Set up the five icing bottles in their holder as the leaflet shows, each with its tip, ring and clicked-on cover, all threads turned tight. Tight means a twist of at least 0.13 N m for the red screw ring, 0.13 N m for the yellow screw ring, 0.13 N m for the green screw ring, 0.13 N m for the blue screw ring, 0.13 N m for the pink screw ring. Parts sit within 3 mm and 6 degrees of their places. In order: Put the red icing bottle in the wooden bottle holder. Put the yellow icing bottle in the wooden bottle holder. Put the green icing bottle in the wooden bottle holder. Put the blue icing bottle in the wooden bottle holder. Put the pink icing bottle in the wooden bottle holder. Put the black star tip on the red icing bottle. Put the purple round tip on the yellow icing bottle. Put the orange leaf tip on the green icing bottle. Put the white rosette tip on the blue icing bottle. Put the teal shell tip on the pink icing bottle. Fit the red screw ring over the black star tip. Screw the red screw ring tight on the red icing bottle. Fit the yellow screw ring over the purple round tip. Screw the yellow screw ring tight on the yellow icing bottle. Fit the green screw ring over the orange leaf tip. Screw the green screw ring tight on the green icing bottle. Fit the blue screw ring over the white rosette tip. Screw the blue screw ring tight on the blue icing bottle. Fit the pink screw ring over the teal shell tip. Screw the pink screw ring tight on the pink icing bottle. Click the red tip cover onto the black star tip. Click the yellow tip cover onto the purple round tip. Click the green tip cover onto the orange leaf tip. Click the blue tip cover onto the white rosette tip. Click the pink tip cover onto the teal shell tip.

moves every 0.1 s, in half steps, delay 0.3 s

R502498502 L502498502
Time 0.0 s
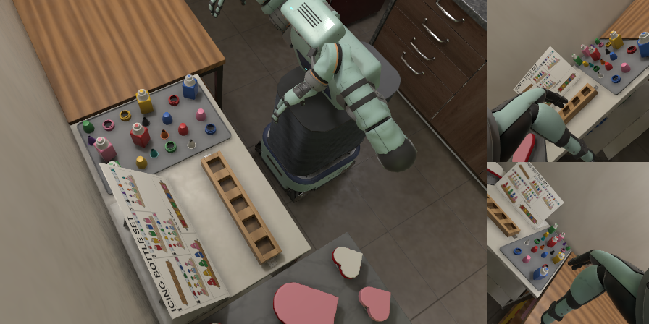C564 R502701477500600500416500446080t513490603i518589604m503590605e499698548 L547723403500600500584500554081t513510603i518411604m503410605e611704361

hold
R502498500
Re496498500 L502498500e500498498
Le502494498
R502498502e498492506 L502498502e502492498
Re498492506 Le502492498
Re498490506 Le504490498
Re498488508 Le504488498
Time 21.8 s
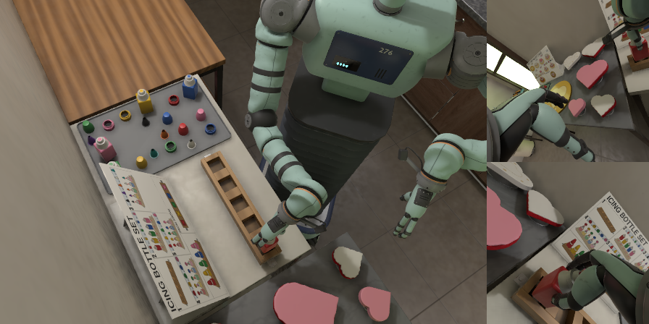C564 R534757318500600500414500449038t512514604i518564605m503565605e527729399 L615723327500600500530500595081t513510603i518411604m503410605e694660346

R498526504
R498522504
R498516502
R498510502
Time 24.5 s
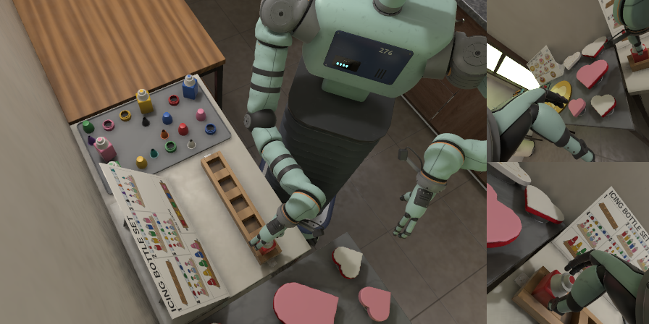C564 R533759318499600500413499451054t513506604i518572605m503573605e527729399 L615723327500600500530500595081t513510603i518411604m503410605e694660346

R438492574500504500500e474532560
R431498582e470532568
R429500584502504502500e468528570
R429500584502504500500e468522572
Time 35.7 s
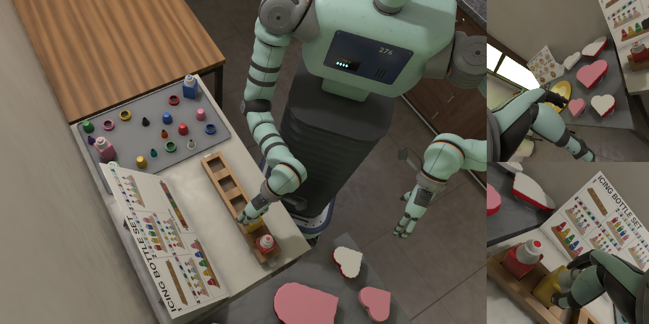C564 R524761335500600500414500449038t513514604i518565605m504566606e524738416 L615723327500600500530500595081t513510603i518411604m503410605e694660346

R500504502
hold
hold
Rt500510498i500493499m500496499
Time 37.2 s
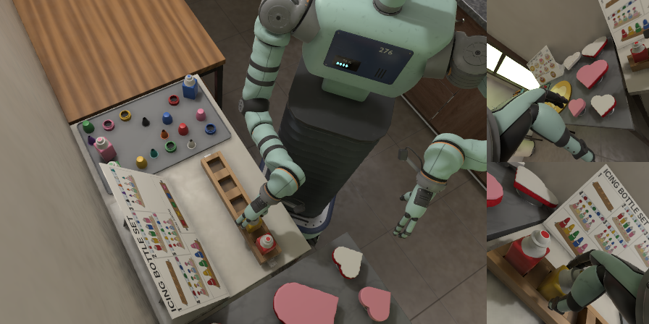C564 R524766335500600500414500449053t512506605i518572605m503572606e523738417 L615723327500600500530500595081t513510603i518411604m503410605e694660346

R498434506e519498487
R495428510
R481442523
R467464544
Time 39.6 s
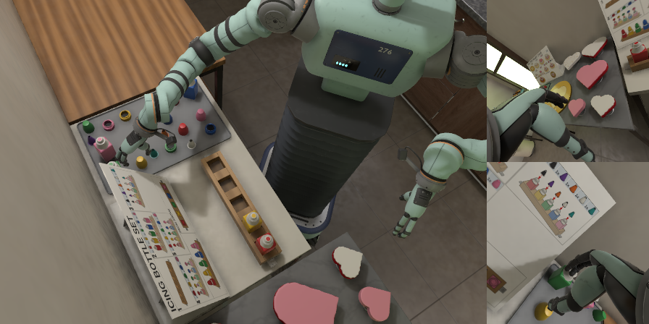C564 R435750374500600501413501451054t512506605i518572605m503573606e483723454 L614723327500600500530500595081t513510603i518411604m503410605e694660346

R468512496
R490506499
hold
hold
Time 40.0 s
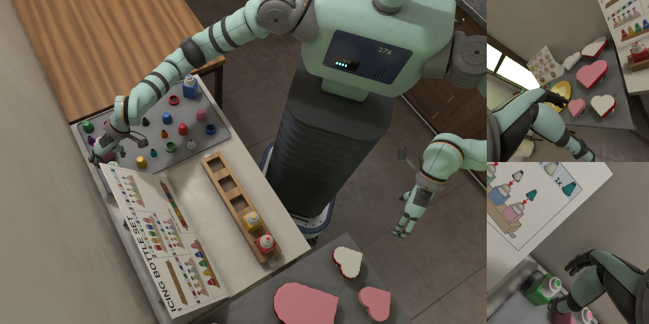C564 R419752373500600501413501452054t512506605i518572605m503573606e477718448 L614723327500600500530500595081t513510603i518411604m503410605e694660346

hold
hold
hold
R504496500
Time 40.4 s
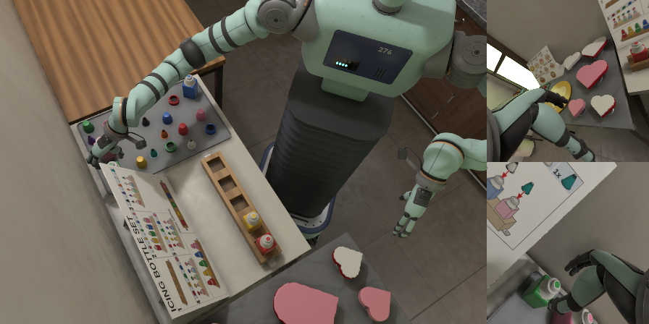C564 R418753372500600501413500452054t512506605i518572605m503573606e476717447 L614723327500600500530500595081t513510603i518411604m503410605e694660346

R506496500
hold
hold
hold
hold
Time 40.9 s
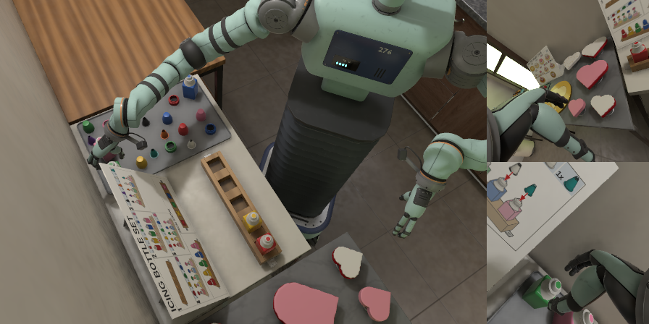C564 R418753372500600501413500452054t512506605i518572605m503573606e476718447 L614723327500600500530500595081t513510603i518411604m503410605e694660346

hold
hold
hold
hold
R500496502
hold
hold
R502496502
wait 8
R500514502498500500500
R498532500498498500500
R500538500
R502538502
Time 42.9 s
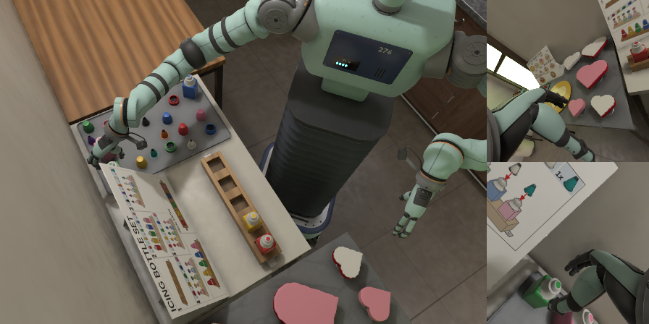C564 R418753372500600501413500452054t512506605i518572605m503573606e476718447 L614723327500600500530500595081t513510603i518411604m503410605e694660346

R500538502
R502536502498500500500
R502524502
R502512502500500500500
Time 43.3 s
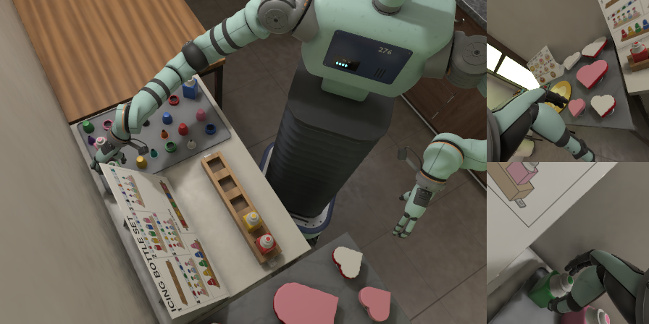C564 R418762372500600500413500451054t512506605i518572605m503573606e478720447 L614723327500600500530500595081t513510603i518411604m503410605e694660346

hold
hold
hold
Rt500506500i500494500m500494500
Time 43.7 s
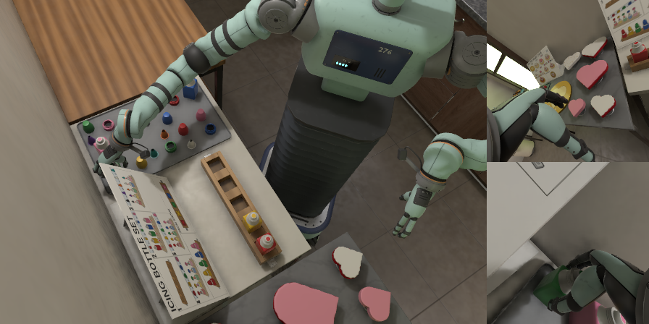C564 R418768372500600500413500451054t512506605i518572605m503573606e479721446 L614723327500600500530500595081t513510603i518411604m503410605e694660346

Rt500511500i500489500m500489500
Rt500512500i500489500m500488500
Rt500502500i500499500m500500499
Rt501508499i500497499m500500499
Rt501517497i500492498m500497498
Rt501519496i500489498m500494498
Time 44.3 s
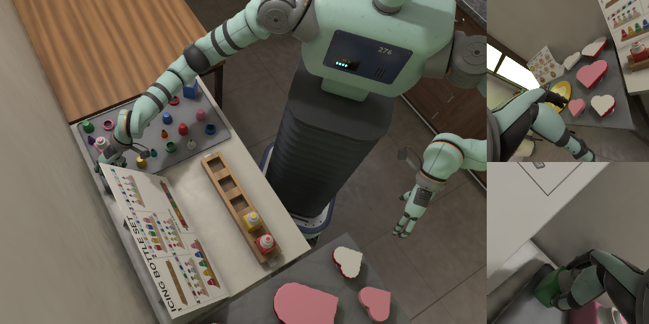C564 R418768372500600500413500451040t512512605i518565606m503565606e479721446 L614723327500600500530500595081t513510603i518411604m503410605e694660346

Rt501521495i499486497m500491498
R502482502i499485497
R506458504
R521442511
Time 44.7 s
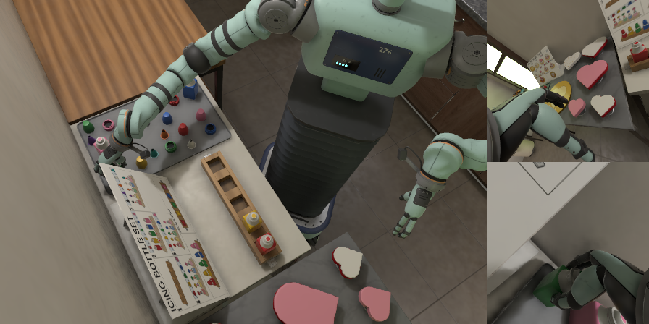C564 R418768372500600500413500451039t513514604i518565605m503566605e479721446 L614723327500600500530500595081t513510603i518411604m503410605e694660346

R543442521
R566456530
R586472533
R596482528
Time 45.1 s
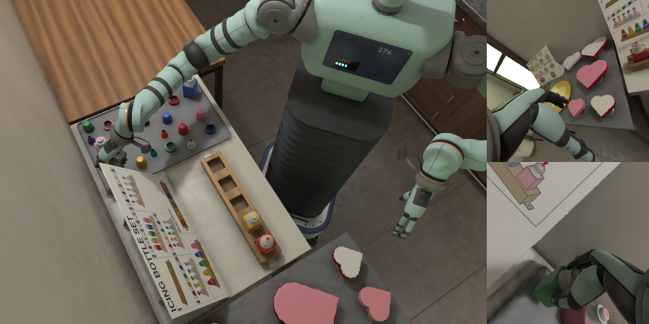C564 R421759374500600500413500451038t512514604i517565605m503565605e479720448 L614723327500600500530500595081t513510603i518411604m503410605e694660346

R600490522
R601494516e538522528
R603496508
R602494500500498498500
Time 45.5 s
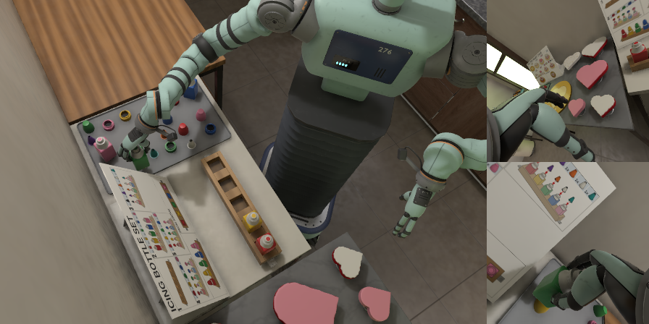C564 R440754380499600499413499451038t512514604i517564605m503565605e485724459 L614723327500600500530500595081t513510603i518411604m503410605e694660346

R602494490
R601494482
R601494474
R598494466e547532453
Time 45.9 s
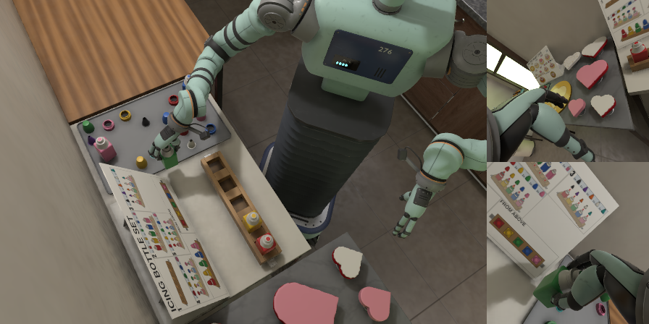C564 R462753381499600499413499450038t512514604i517564605m503565605e494730463 L614723327500600500530500595081t513510603i518411604m503410605e694660346

R594494458
R589494455
R587492451
R585494445500498498500e546512433
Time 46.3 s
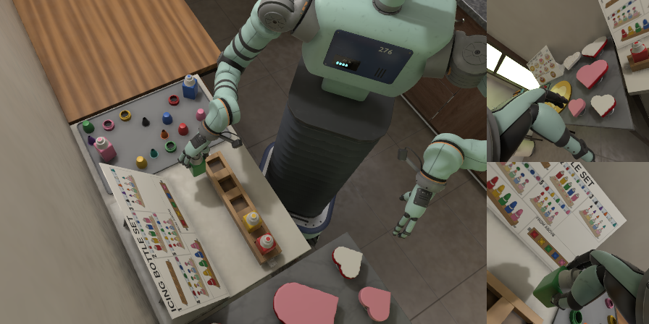C564 R483753374500600499413499450038t512514604i517564605m503565605e505737456 L614723327500600500530500595081t513510603i518411604m503410605e694660346

R581494441e526502432
R573496444e522500437
R561502450e525498446
R542512463
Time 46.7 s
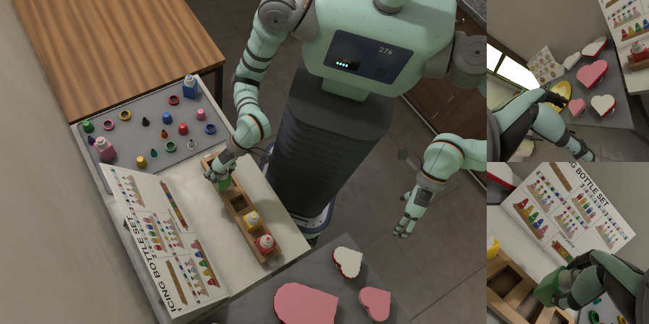C564 R503752362500600499414500450038t512514604i517564605m503565605e517742442 L615723327500600500530500595081t513510603i518411604m503410605e694660346

R523522481
R510522493
R502510500
hold
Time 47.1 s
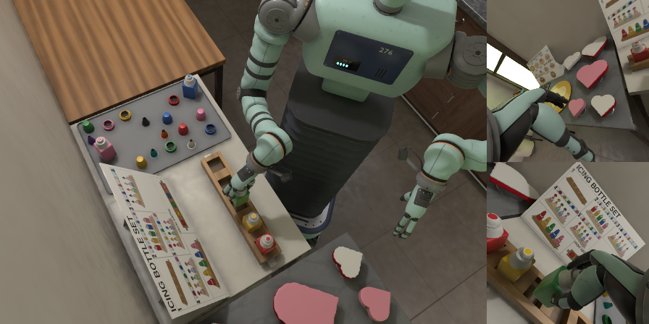C564 R514754351500600500414500450038t512514604i517564605m503565605e522742430 L615723326500600500530500595081t513510603i518411604m503410605e694660346

hold
hold
hold
R498496502
hold
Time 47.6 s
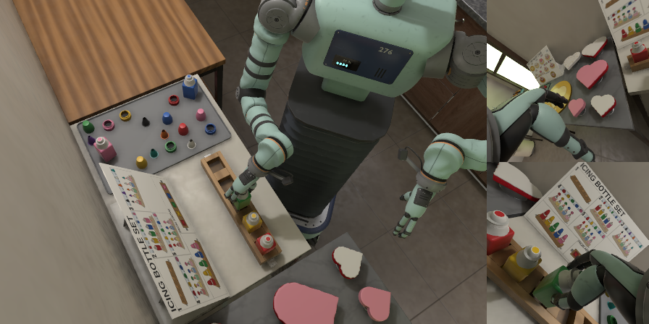C564 R515757351500600499414500450038t512514604i517564605m503565605e521742431 L614723327500600500530500595081t513510603i518411604m503410605e694660346

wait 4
R496502502
R494510502
R496520502e474496504
R498526502e470496506
R498526502
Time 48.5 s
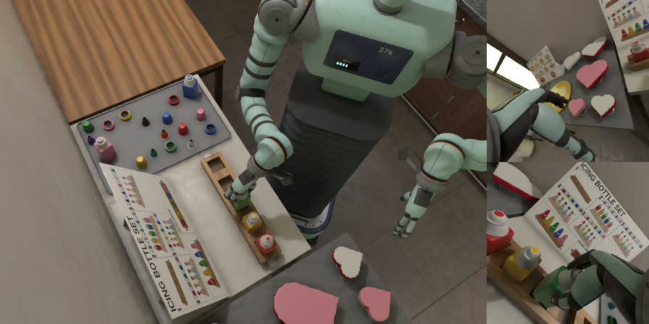C564 R515757350500600499414500450038t512514604i517564605m503565605e520742431 L615723327500600500530500595081t513510603i518411604m503410605e694660346

R498522502500500500500
R500516502
R500510502
R500504502
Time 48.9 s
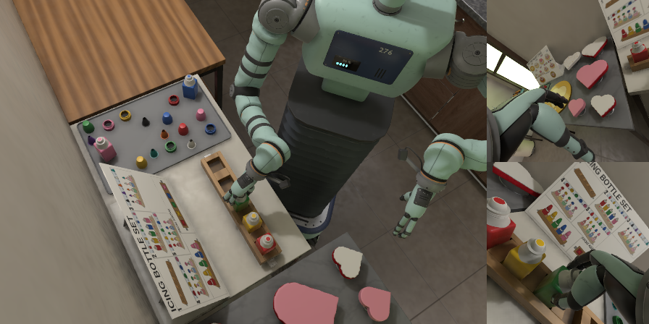C564 R514762350500600499414500450038t512514604i517564605m503565605e516741432 L614723327500600500530500595081t513510603i518411604m503410605e694660346

hold
hold
Rt500511498i500493499m500496499
Rt500499500i500499500m500499500
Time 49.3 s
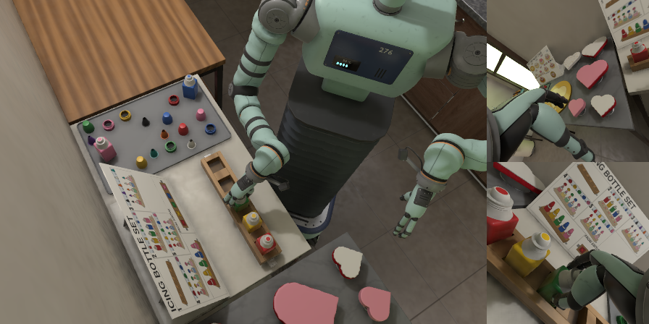C564 R514766350500600499414500449038t512514604i517565605m503565605e515741433 L615723327500600500530500595081t513510603i518411604m503410605e694660346

Ri500501500m500501500
Rt500499500i500502500m500502500
Rt500499500i500502500m500503500
Rt500498500i500503500m500503500
R498498502t500493500i500506500m500505500
Rt500495500i500505500
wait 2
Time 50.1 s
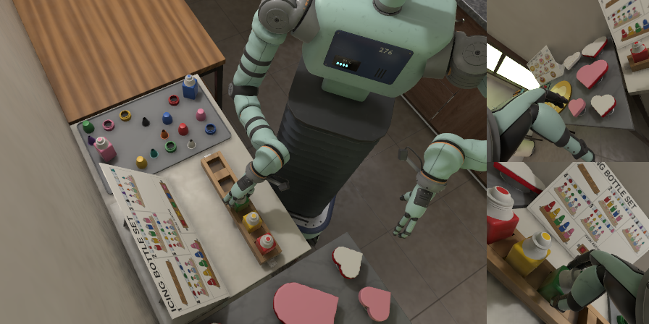C564 R514766350500600499414500449046t512510604i517568605m503569605e515741433 L615723327500600500530500595081t513510603i518411604m503410605e694660346

R500482502t501500500
R500452502
R496432502e521500483
R490426505500498500500e519500479
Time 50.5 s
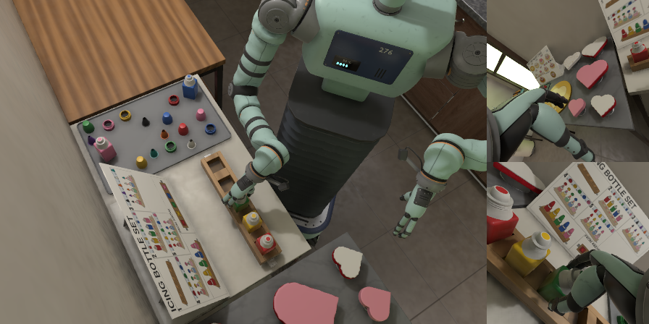C564 R514766350500600500414500449054t512506604i517572605m503572605e515741433 L615723327500600500530500595081t513510603i518411604m503410605e694660346

R473440512500494502500e499498490
R445468519502490502500e465494512
R422486529502486500500e432488536
R406494540500484500500e413480557
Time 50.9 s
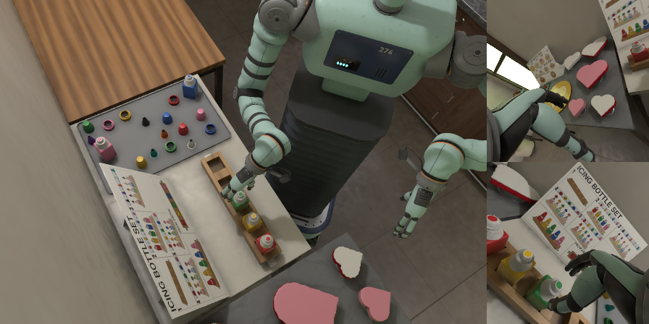C564 R513752351501600499414500448054t513506604i517572605m503572605e519741430 L615723327500600500530500595081t513510603i518411604m503410605e694660346

R403498548500484500500e410470572
R405500554500482500500
R412498561500482500500
R418496571500482500500
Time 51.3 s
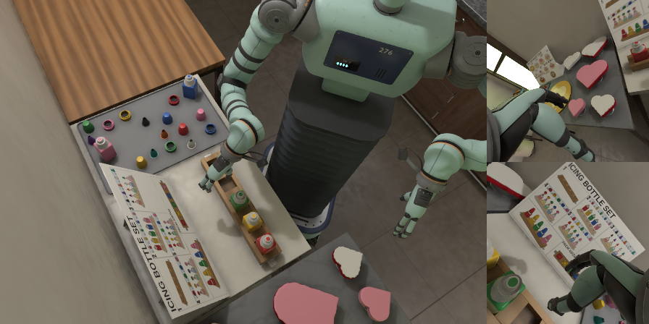C564 R495750358500600500421500439054t513506604i517572605m503572605e506738437 L614723327500600500530500595081t513510603i518411604m503410605e694660346

R429498578498482500500
R437498586498482500500
R445498591500482502500
R458498597500484502500
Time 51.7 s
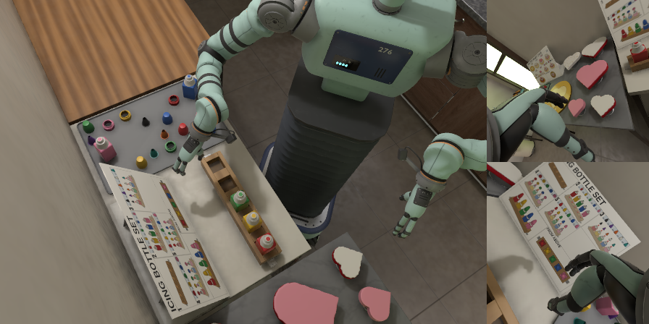C564 R476750372500600500430500428054t513506604i517572605m503572605e490729457 L614723327500600500530500595081t513510603i518411604m503410605e694660346

R470498602500484500500
R480498605500482500500
R488498607502482500500
R497498608502482500500e551436587
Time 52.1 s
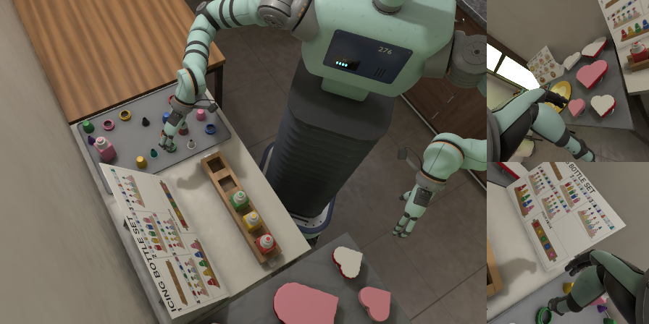C564 R465750393500600500441499419054t513506604i517572605m503572605e487715482 L614723327500600500530500595081t513510603i518411604m503410605e694660346

R505498608500482500500
R512498605500484500500e572446570
R516500605502482500500e587472555
R518500605502482500500e601496542
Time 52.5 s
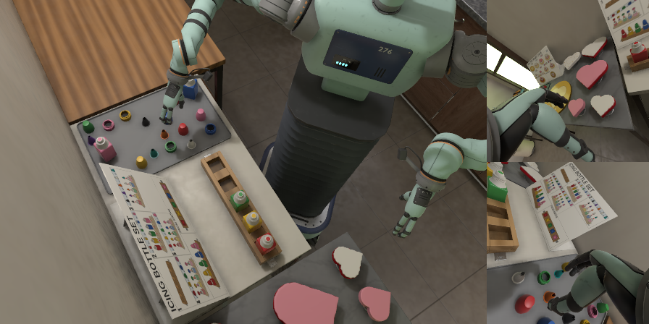C564 R463750417500600500453500412054t513506604i517572605m503572605e496700504 L614723327500600500530500595081t513510603i518411604m503410605e694660346

R520500605500482500500e604506530
R522500601500482500500e599516514
R519506583502486500500e578526499
R514516559502490498500e554532491
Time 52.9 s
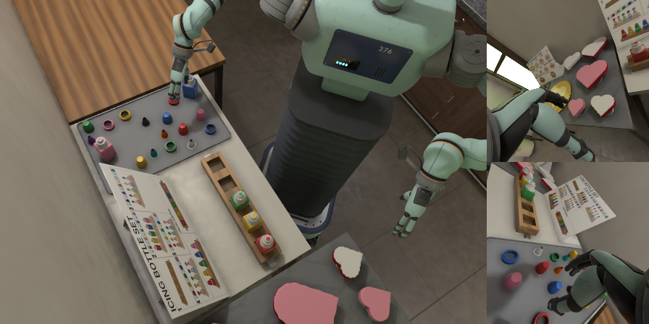C564 R466750440499600500465500406054t513506604i517572605m503572605e515693516 L614723327500600500530500595081t513510603i518411604m503410605e694660346

R510518533502492498500e531526490
R505508512e512512495
hold
hold
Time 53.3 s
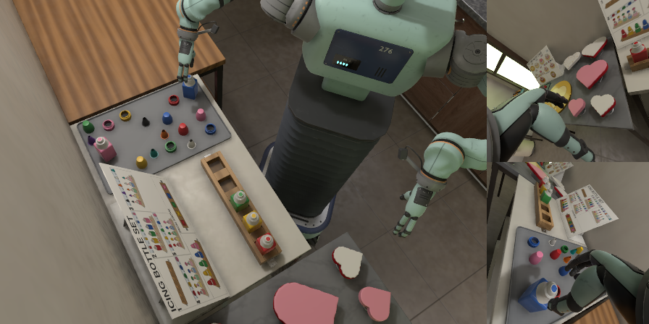C564 R470752457499600499474499403054t513506604i517572605m503572605e533697518 L615723327500600500530500595081t513510603i518411604m503410605e694660346

hold
hold
hold
R500500498
hold
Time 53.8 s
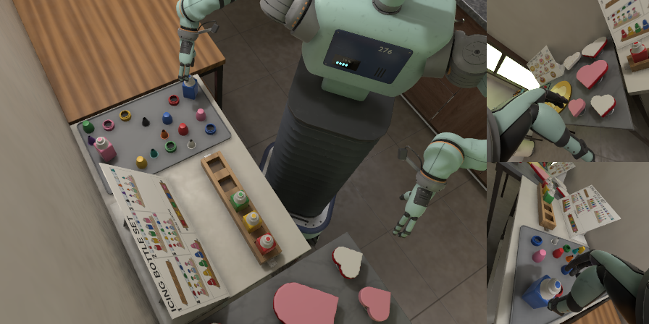C564 R470752457500600500475500403054t513506604i517572605m503572605e535699517 L614723327500600500530500595081t513510603i518411604m503410605e694660346

hold
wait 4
R500514498e507524488
R500532498500498500500e513546475
R500538498e511542475
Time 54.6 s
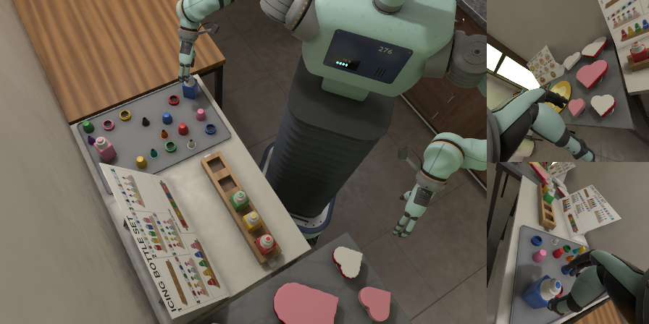C564 R470753457500600500475500403054t513506604i517572605m503572605e535699517 L614723327500600500530500595081t513510603i518411604m503410605e694660346

R500538498e507530482
R500538498
R500536500
R502526500
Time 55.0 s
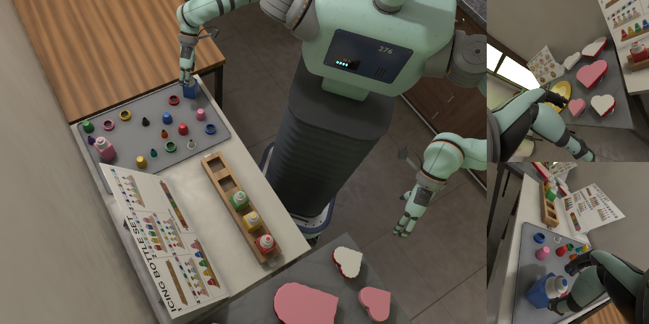C564 R470759457500600500476500403054t513506604i517572605m503572605e537706513 L614723327500600500530500595081t513510603i518411604m503410605e694660346

R500512500
R500502500500500500500
hold
R500498500
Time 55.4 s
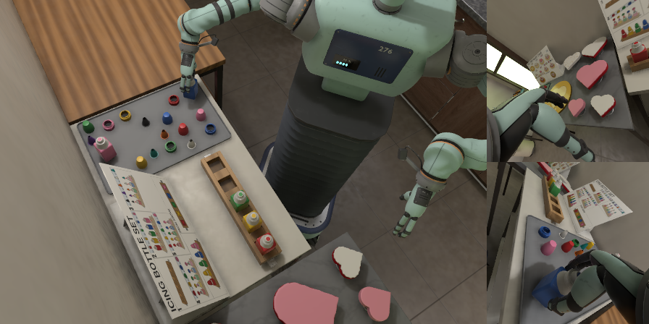C564 R470767457500600500476500403054t513506604i517572605m503572605e538711510 L614723327500600500530500595081t513510603i518411604m503410605e694660346

hold
Rt500504500i500497500m501497500
Rt500509500i500491500m501492500
Rt500513500i500488500m500488500
Rt500505500i500497500m500499500
Rt500511498i500494499m500499499
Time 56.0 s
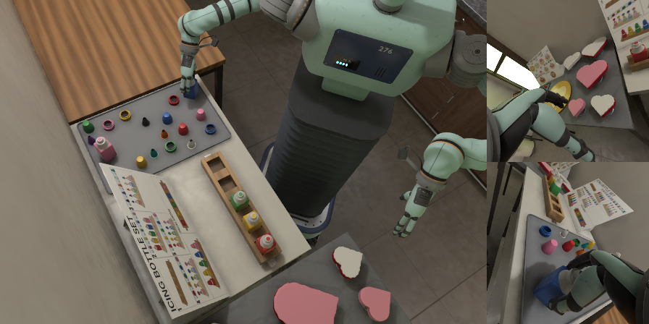C564 R470768457500600500476500403050t513508604i517571605m503571605e538711510 L614723327500600500530500595081t513510603i518411604m503410605e694660346

Rt501519496i500490498m500496498
R500494498t501520496i500488498m500494498
R502472496t502520496i500486498m500492499
R505450490500498500500
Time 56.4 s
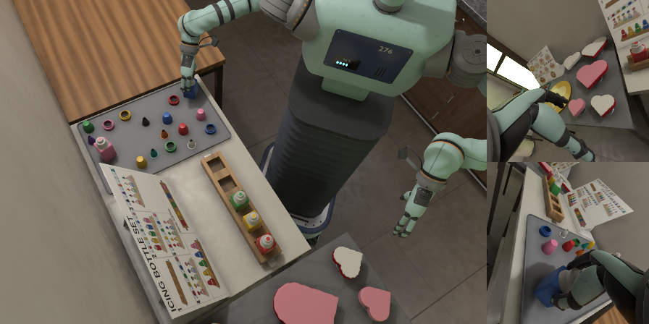C564 R470768457500600500476500403040t513514604i517566605m504567605e538711510 L614723327500600500530500595081t513510603i518411604m503410605e694660346

R514444467500492500500
R523452443500486500500e476492505
R529466424500480498500e470506496
R535476412498478498500
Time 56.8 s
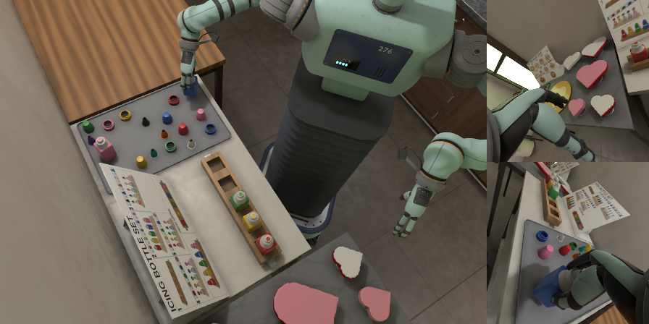C564 R470762456500600500477500403039t513514604i518565605m504566605e537708512 L614723327500600500530500595081t513510603i518411604m503410605e694660346

R536484408498478500500
R536492408500476500500
R538492406500476500500
R538492406498476498500e439536456
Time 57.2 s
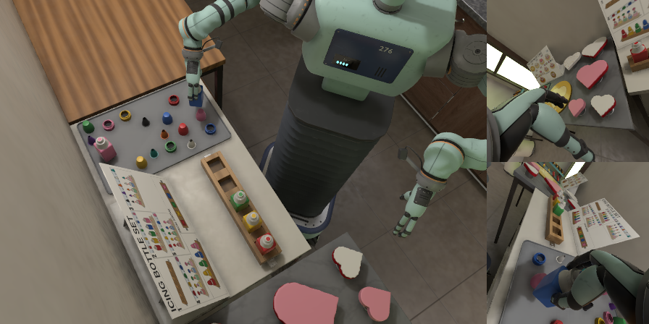C564 R478754437500600500492500400039t513514604i518565605m504566605e530708511 L614723327500600500530500595081t513510603i518411604m503410605e694660346

R536492408498476498500e439540446
R536492408498476500500
R538492406498478500500
R538492406500478500500
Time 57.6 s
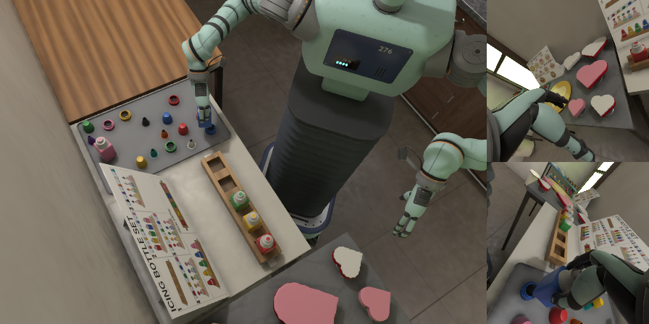C564 R486754416500600500511500401039t513514604i518565605m504566605e517715504 L614723327500600500530500595081t513510603i518411604m503410605e694660346

R538492408500476498500e441530413
R536492408498476498500e452530405
R538490408498476500500e456524400
R539490410498478500500e464520400
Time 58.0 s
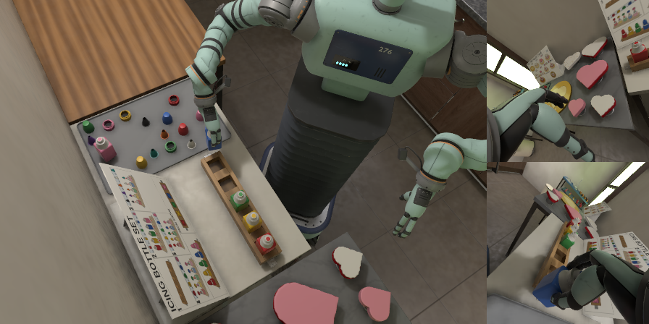C564 R494753395500600501528501404039t513514604i518565605m504566605e502722489 L614723327500600500530500595081t513510603i518411604m503410605e694660346

R533496420498480498500e476516409
R528504436498484498500e490514426
R520516459498488500500e505514454
R511526479
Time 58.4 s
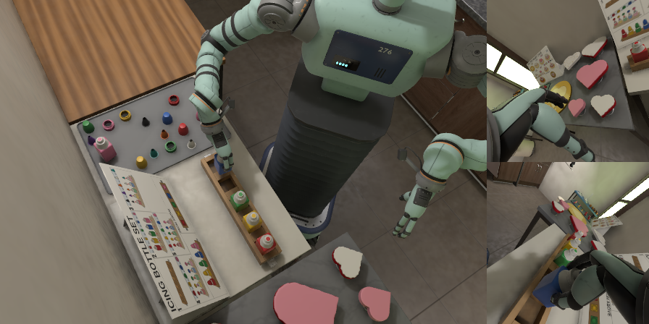C564 R502752375500600500544500410039t513514604i518565605m504566605e492727467 L614723327500600500530500595081t513510603i518411604m503410605e694660346

R504516494
hold
R500498504500500500500
hold
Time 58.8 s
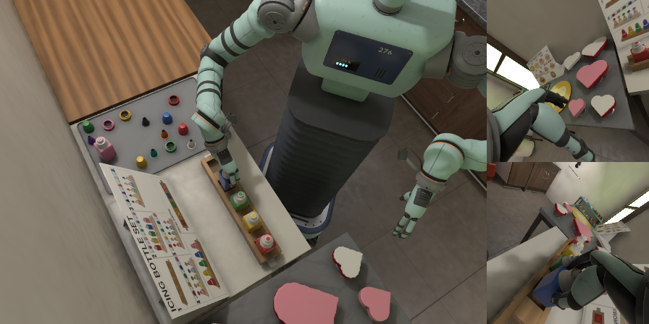C564 R505757366500600500551500414039t513514604i518565605m504566605e492730456 L614723327500600500530500595081t513510603i518411604m503410605e694660346

hold
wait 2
R500494504
hold
hold
